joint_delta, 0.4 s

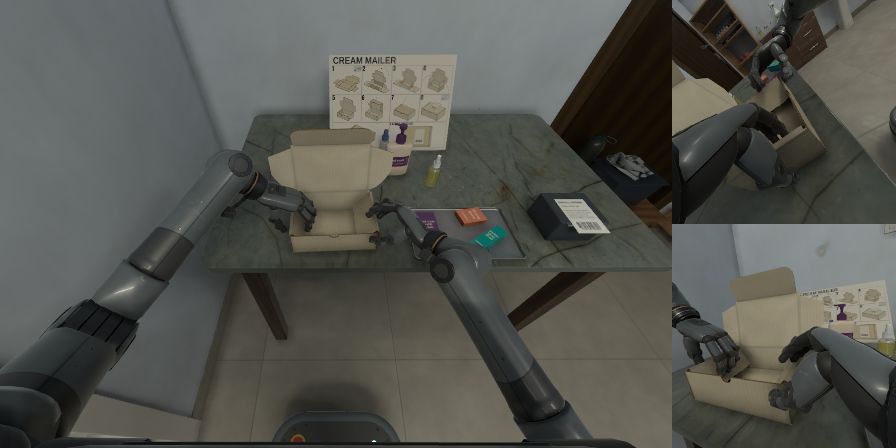R joints -6 24 -17 118 50 -32 18, 543 -92 822, 24 76 -60, 92 1 39, 52, tips 17 19 123, 27 79 125, 6 95 124, -16 86 120. L joints 31 33 -23 93 77 -80 -51, 570 107 794, 1 -11 -99, -9 99 -11, 46, tips 17 -16 124, 26 -78 124, 6 -79 125, -15 -78 121. Torso joints 581. Base. Head 0 50. Camera 122 0 1332, 65 0 -76, 0 -100 0

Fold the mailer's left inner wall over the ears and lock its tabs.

R511498497476506481513481t500505500i500500500m500493500r500495501 L524495454481450495524499t500500500i500500500m500502500 T499 E500499
